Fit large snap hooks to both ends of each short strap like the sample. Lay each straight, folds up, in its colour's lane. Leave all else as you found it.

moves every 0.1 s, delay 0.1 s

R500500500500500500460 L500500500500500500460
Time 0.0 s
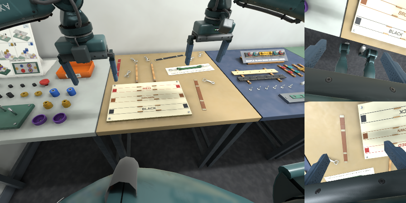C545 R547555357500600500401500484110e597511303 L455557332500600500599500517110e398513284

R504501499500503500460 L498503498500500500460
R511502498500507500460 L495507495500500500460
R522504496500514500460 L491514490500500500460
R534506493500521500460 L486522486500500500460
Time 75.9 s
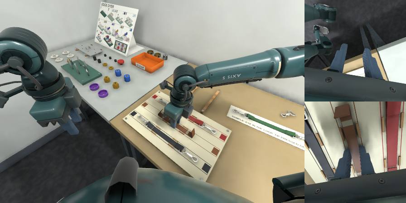C545 R523603322500600500566500575018e593526310 L445574301500600500481500598032e379519267

R500503500500500500514
hold
hold
hold
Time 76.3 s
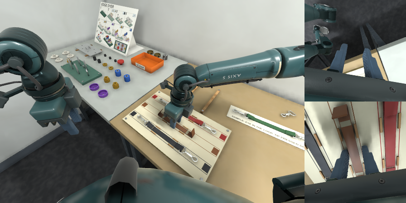C545 R523603323500600500567500575030e593526309 L445574301500600500481500598032e379519266

R498500497
R498495497
R502486499500501500500
R508476501501503501500
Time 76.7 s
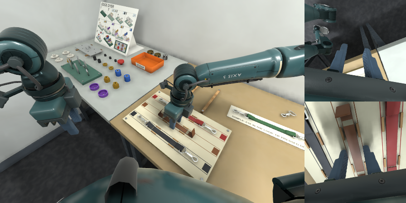C545 R523600322500600500567500575032e594525309 L445574301500600500481500598032e379519266

R518472502501507501500
R531473503501513501500e530487477
R543479503501518501500
R552486504501521501500
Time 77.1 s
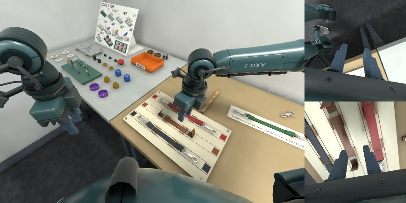C545 R535590323499600502578500562032e606521300 L445574301500600500481500598032e379519266

R557493504502523501500
R560498505502524501500
R561500505502524501500
R561500505502524500500
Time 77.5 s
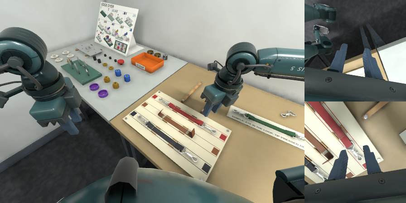C545 R559588325498600505595501533032e622526280 L445574301500600500481500598032e379519266

R561500505503525500500
R561500505502525500500
R561500505502524499500
R561500505502524499500
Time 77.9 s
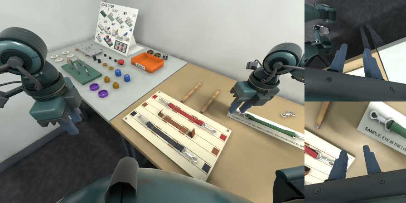C545 R585588327500600509600500498032e630532262 L445574301500600500481500598032e379519266

R561500505503524499500
R561500505503525499500
R562500505502525499500e502508480
R562500504502524499500e501508485
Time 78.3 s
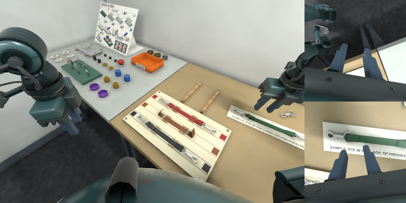C545 R610588328504599511593500463032e632535251 L445573301500600500481500598032e379519266

R561500504502524498500e501505490
R561499504502524498500e500503495
R561500505502524498500
R562500505502525498500
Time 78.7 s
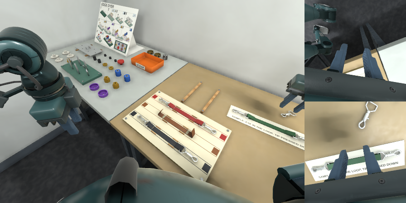C545 R636588330510599511574500433032e632537249 L445573301500600500481500598032e379519266

R560502505502524497500
R558506504502523497500
R553512504502521497500
R546519503501518498500
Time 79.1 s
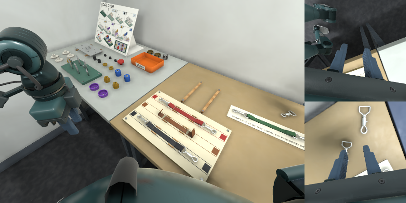C545 R660590331516598509548500412032e632535253 L445573301500600500481500598032e379519266

R535521503501513498500
R523517503501509498500
R512511502501505499500
R504505502
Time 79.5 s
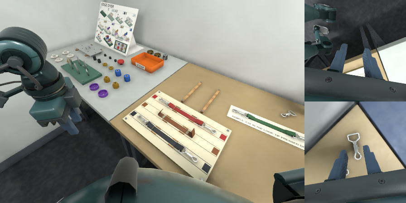C545 R671597331519598507534500406032e631534259 L445573301500600500481500598032e379519266

hold
hold
hold
hold
R499506499
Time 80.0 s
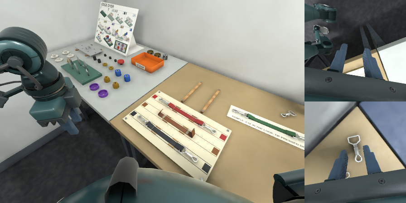C545 R671598332519598508534501406032e631534260 L445573301500600500481500598032e379519266

R498512499
R498517499
R498517500
R498514499
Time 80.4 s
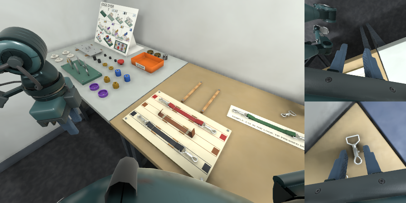C545 R671604331519598508534500406032e631534260 L445573301500600500481500598032e379519266

R499509499
R500504500
hold
hold
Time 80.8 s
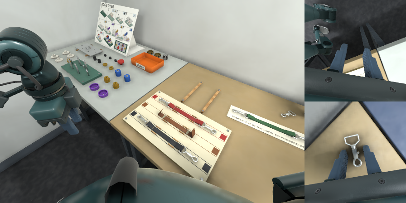C545 R671605331520598508535500406032e631534260 L445574301500600500481500598032e379519267

R500503500500500500468
hold
hold
hold
hold
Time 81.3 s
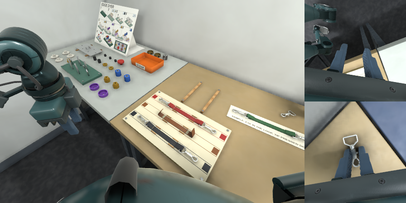C545 R671605331520598507534500406012e631534260 L445573301500600500481500598032e379519267

hold
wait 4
R500500501
R501495501
R498485500500498500500
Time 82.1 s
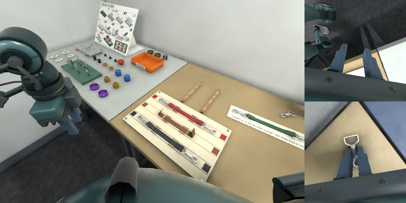C545 R670605331520598508535500406011e630534260 L445573301500600500481500598032e379519266

R492473500500493500500
R481467501500484500500
R470467502500473500500
R457473503499462500500e503507480 Le499500500
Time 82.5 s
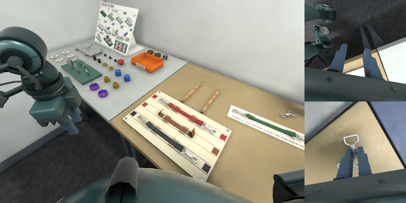C545 R663593332518598512554500416011e632535254 L445573301500600500481500598032e379519266

R447482503499454500500e502509483
R441491504500448500500
R438498503500445500500
R436500503500444501500
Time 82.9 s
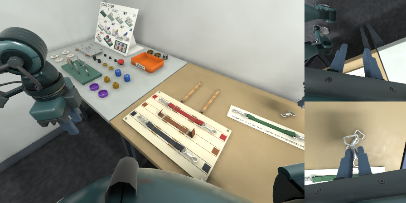C545 R640588333507598521596499472011e632538247 L445573301500600500481500598032e379519266

R435501502499444501500
R435501502499444500500
R435501501499444500500
R435501500500444501500
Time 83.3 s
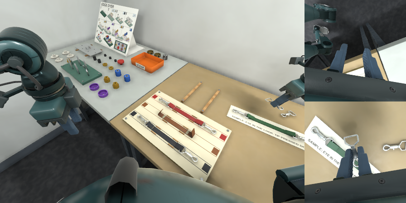C545 R613588334491598518586499550011e632536251 L445573301500600500481500598032e379519266

R436500500500444501500
R437500500500444500500
R437500500500444500500e490486539 Le501500500
R438500499499444500500
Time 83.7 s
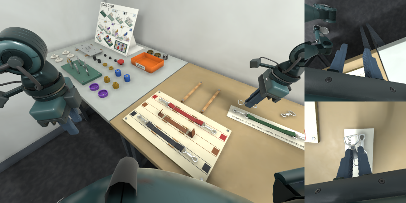C545 R587588334480598505523500597011e630532264 L445573301500600500481500598032e379519266

R440499499500445500500
R440501498500445500500
R440500499500444501500
R441500500500444500500e463485551
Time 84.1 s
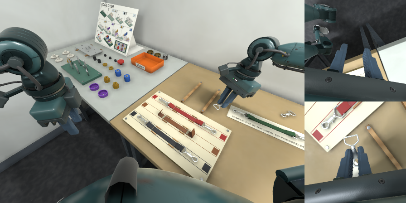C545 R562588334483598489446500584011e620526284 L445574301500600500481500598032e379519266

R441500500500444500500
R442500501500444500500
R441500500500444500500
R442500501500445500500e444495538
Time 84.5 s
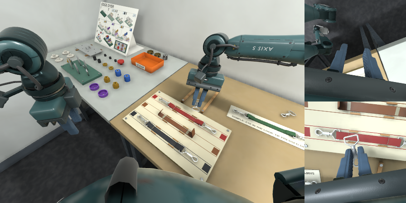C545 R537588334497598480402501519011e600522304 L445573301500600500481500598032e379519266

R442501502500445501500e440496533
R444504503500447501500e440500527
R449507503500451500500e442505521
R458507502500460500500e454504513
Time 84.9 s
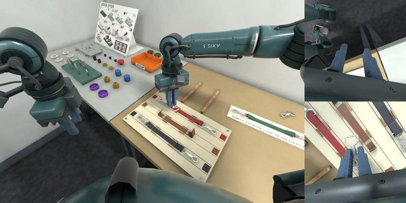C545 R514589336511598482415500447011e575522316 L445574301500600500481500598032e379519266

R471507502500472500500
R483505502501484501500
R493503501501493501500
R499500500
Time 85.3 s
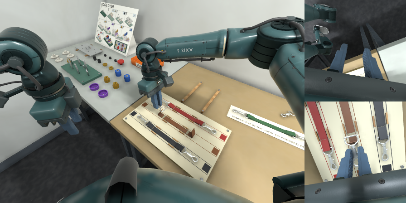C545 R506592336516598486434500425011e566523318 L445574301500600500481500598032e379519266

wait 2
R500500500
hold
R499503502
R499506504500501500500
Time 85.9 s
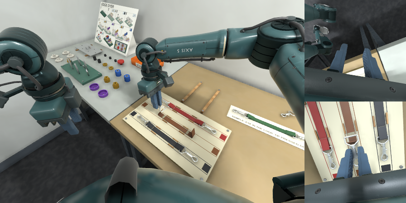C545 R506591336515598487434500425011e566523318 L445574301500600500481500598032e379519266

R498509505
R498511504500501500500
R497513504
R496515503
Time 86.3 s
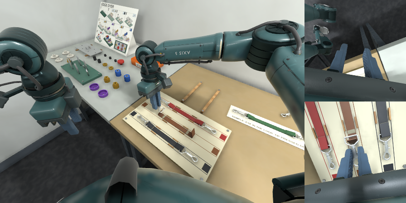C545 R505595338515598486432500426011e564526319 L445574301500600500481500598032e379519266

R495516504
R495517504
R497513503
R498508502
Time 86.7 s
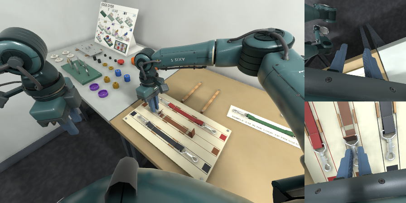C545 R503602340515598486433500426011e561529319 L445574301500600500481500598032e379519266

R499506501
hold
hold
R500506501500500500521
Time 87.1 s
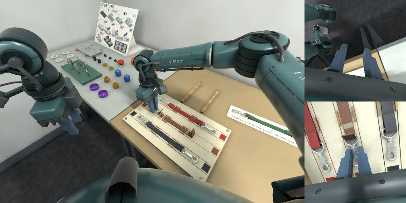C545 R503602340515598486433500426011e561529320 L445574301500600500481500598032e379519267

hold
hold
hold
hold
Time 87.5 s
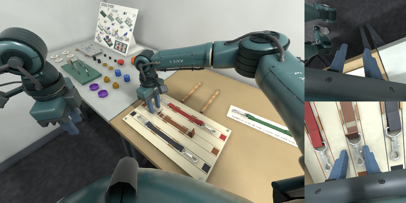C545 R504602341516598487432501426030e561529319 L445574301500600500481500598032e379519267

hold
R497502496
R498497496500500502500
R502488499503500504500
R509478505507500508500
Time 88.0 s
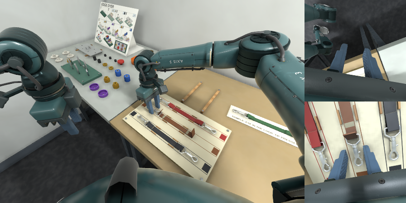C545 R503602340515598487432500426032e563528319 L445574301500600500481500598032e379519266

R514475505509499510500
R518480501508499510500
R518488495506500507500
R517497490
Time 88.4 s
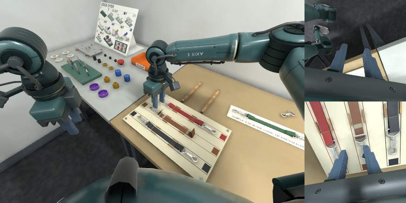C545 R509593341501600499433500426032e579524315 L445573301500600500481500598032e379519266

R514504488
R512508489
R510509491e510499496
R508510493
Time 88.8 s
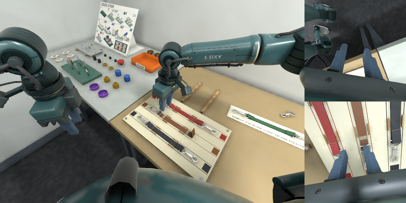C545 R515594336500600500433500426032e585524313 L445574301500600500481500598032e379519266

R506512495
R505513496
R503512498
R501512500
